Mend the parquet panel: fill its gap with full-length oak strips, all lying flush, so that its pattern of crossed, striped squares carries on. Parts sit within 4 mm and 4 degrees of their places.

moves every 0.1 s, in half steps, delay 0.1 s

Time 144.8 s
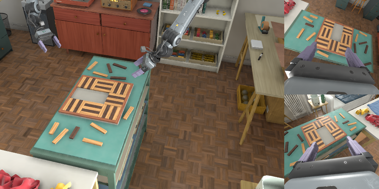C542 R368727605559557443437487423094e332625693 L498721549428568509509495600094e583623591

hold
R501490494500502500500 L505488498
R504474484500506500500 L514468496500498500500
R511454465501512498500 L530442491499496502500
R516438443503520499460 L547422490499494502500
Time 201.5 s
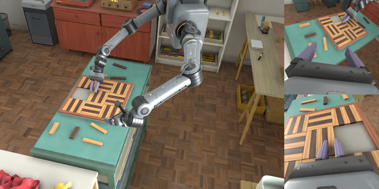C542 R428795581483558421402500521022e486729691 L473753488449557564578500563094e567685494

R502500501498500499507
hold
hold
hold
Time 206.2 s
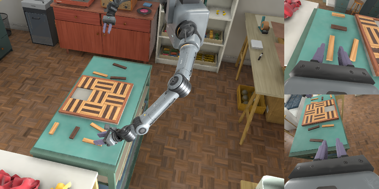C542 R439753710482557420402500521029e526693779 L448794479418553523527500596044e556709500

L497524501
L500512500
L500504500
hold
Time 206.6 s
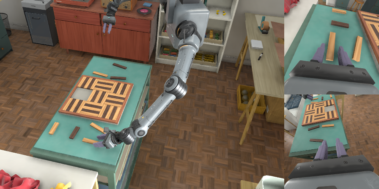C542 R439753710482557420402500521029e526693779 L447799480418553523527500596044e553713503

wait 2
L500502500
L500504500
L500506500
L500508500
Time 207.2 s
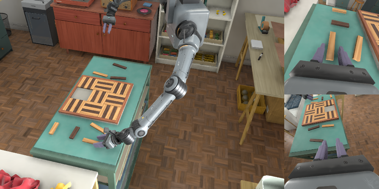C542 R439753710482557420402500521029e526693779 L447800480418553523527500596044e552714503

L500508500
L500506500
L501510503
L501512503
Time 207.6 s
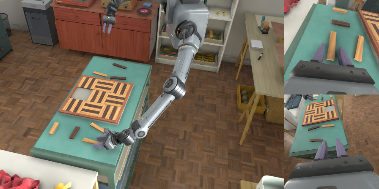C542 R439753710482557420402500521029e526693779 L447800479418553523527500596044e552715504

L502502501
L505502503
hold
hold
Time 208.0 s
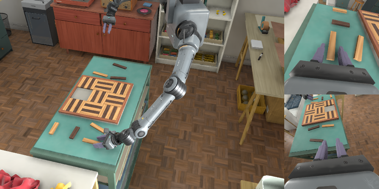C542 R439753710482557420402500521029e526694779 L447800479418553523527500596044e552715504

hold
hold
L501496503
L501490503500500500474
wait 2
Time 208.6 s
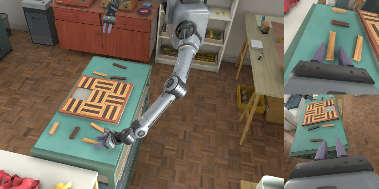C542 R439753710482557420402500521029e526693779 L447799480418553523527500596044e553713503

hold
hold
hold
hold
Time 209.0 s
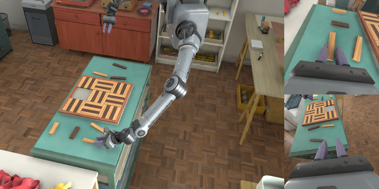C542 R439753710482557420402500521029e526693779 L447799480418553523527500596023e553713503

hold
L500500500500500500494
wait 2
L500484500
L499464502
L497446505
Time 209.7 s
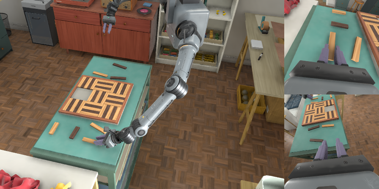C542 R439753710482557420402500521029e526693779 L447798480418553523527500596022e553712502

L494436515
L488444534
L481458558499500497500
L474478579
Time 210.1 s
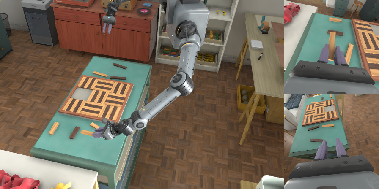C542 R439753710482557420402500521029e526693779 L445785485418553522526500596022e559703498

L469494593501500498500
L464500601501500498500
L464500601499498497500
L464500601499498497500
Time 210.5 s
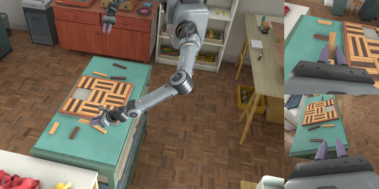C542 R439753710482557420402500521029e526693779 L438783506419555522526500597022e558701498

L467500601499498497500
L466500602e460506514
L466502602499500497500
L464504601499498497500
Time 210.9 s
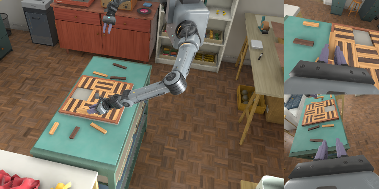C542 R439753710482557420402500521029e526693779 L431783529420556520525500597022e551703500

L467510601499498497500
L467516601499498497500
L468520599
L471522589499498497500
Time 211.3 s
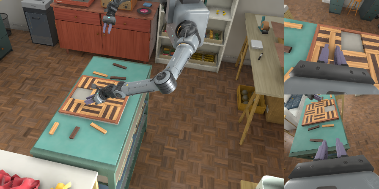C542 R439753710482557420402500521029e526693779 L423786551421558519523500597022e539708506

L475522573
L483516550
L490512531
L496506511
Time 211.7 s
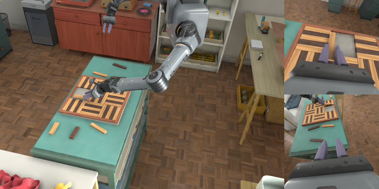C542 R439753710482557420402500521029e526693779 L418790566422559518523500597022e530713514

hold
hold
L500500500501500498500
hold
hold
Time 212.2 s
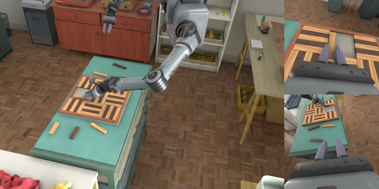C542 R439753710482557420402500521029e526693779 L418790566422560518523500597022e529714515

hold
L489506503e486498508
L478510506
L476512507499500502500
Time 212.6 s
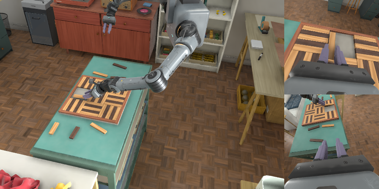C542 R439753710482557420402500521029e526693779 L417791567422560518523500597022e528714516

L481512505
L489512503501500503500
L493508501
L496506500501500503500
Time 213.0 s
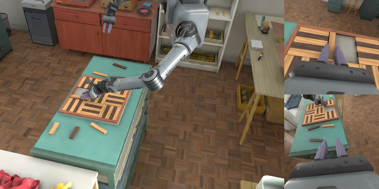C542 R439753710482557420402500521029e526694779 L413793568421559518523500597022e525716520

L498506499
L500504496
L499502493501500503500
hold
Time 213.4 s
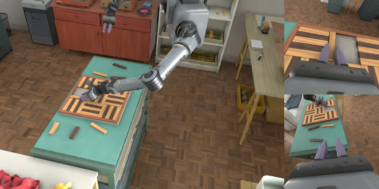C542 R439753710482557420402500521029e526694779 L412795568421558519523500597022e524717520

L501502498500500500500
L499500497
hold
L499500497500500500510
L499500497500500500507
hold
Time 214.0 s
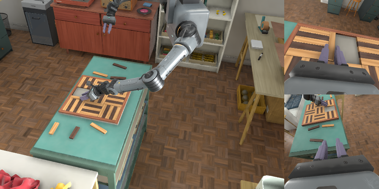C542 R439753710482557420402500521029e526694779 L412795567420557519523499597022e525717520

hold
hold
hold
hold
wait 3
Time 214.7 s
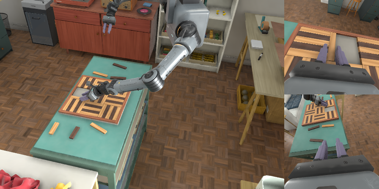C542 R439753710482557420402500521029e526694779 L412795567420557519523499597029e525717520

hold
hold
hold
L503486504
L505472507
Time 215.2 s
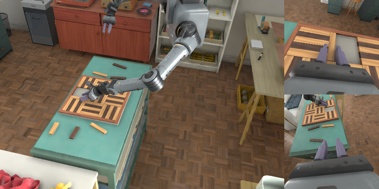C542 R439753710482557420402500521029e526694779 L412795567420557519523499597029e525717520

L512460520500502500500
L521452537500502500509
L535458556500504500500
L547470572499506502500
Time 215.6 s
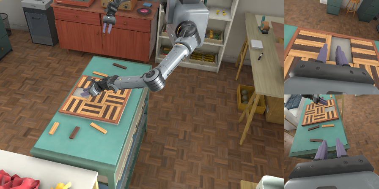C542 R439753710482557420402500521029e526694779 L415787571420557520524500597029e526714517

L551484581499506502500
L554496585500506500500
L554500587500506500500
L554500585500506500500
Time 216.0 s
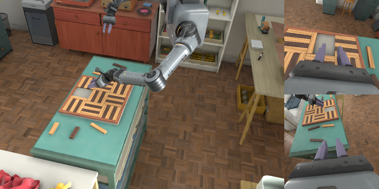C542 R439753710482557420402500521029e526694779 L426782588421557523528500596038e527714517

L554500585502506501500e487514520
L554500585502506501500
L554502585500506500500
L554502587500506500500
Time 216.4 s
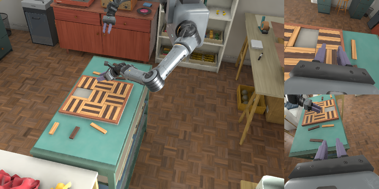C542 R439753710482557420402500521029e526693779 L438782607422556527532500595038e525718521

L553500587502506501500
L554500585501506503500
L554500585499506502500
L554500585500506500500
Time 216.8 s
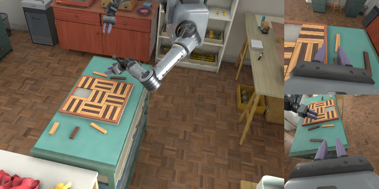C542 R439753710482557420402500521029e526693779 L450783626423556530536500593038e521723529

L554506585500506500500
L554512585500506500500
L554518585502506501500
L553524582502506501500
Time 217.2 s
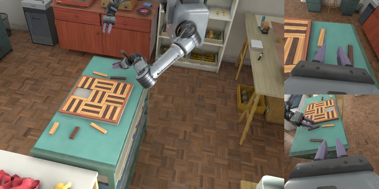C542 R439753710482557420402500521029e526693779 L462784645424556534540500591038e515729541

L548528575499506502500
L538526563499504502500
L527520542500502500500
L518514526500502500500
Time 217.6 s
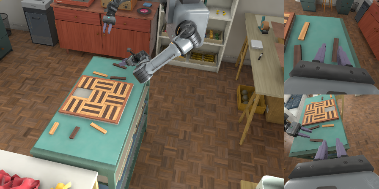C542 R439753710482557420402500521029e526693779 L472789662425555537544500590038e511733557

L509508509
hold
L500500500
hold
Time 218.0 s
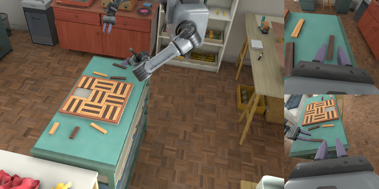C542 R439753710482557420402500521029e526693779 L474791665425555537545500589038e510734561

hold
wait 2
L496508503
L494516503
L493524505
